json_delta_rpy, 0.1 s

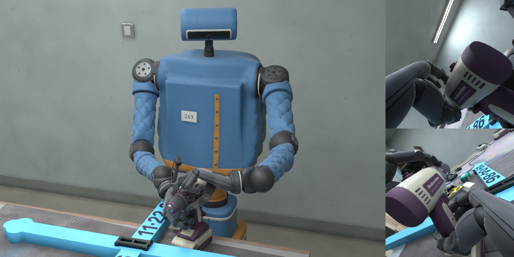R 631 138 85, 23 92 -31, 97 -24 0, 45, tips 17 15 124, 26 77 125, 6 75 124, -14 42 56. L 703 129 181, 47 -63 -62, -3 69 -72, 26, tips 16 -17 123, 26 -75 125, 6 -45 63, -14 -42 57. Camera 1920 587 858, -89 -31 -34, -32 95 -2

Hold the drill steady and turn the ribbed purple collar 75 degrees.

{"right": {"grip": 0.31}, "left": {"position": {"x": -0.4, "y": 0.9, "z": 0.0}, "grip": 0.12, "thumb": {"thumb_x": -1.3, "thumb_y": 9.1, "thumb_z": 1.6}, "index": {"index_x": 1.5, "index_y": -10.4, "index_z": 3.3}}}
